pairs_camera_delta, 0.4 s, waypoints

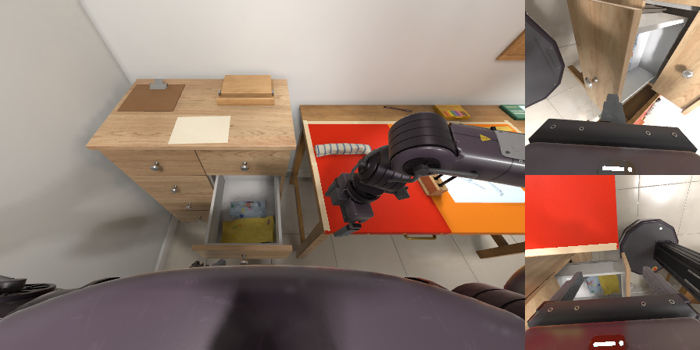R 205 107 500, -11 56 82, 0 83 -56, 110. L -133 287 564, 45 -17 88, 0 -98 -19, 0. Base. Head 0 56. Camera 1350, 0 -56 -83

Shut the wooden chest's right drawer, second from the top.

R: position x=+23 y=+6 z=-11 rotation rx=-0.1 ry=+0.1 rz=-0.1 | L: position x=+0 y=+19 z=+40 rotation rx=+0.0 ry=+0.0 rz=-0.1 grip=+3 | base forward=+0 left=+0 turn_left=+0.0 | head pan=-0.1 tilt=+0.0
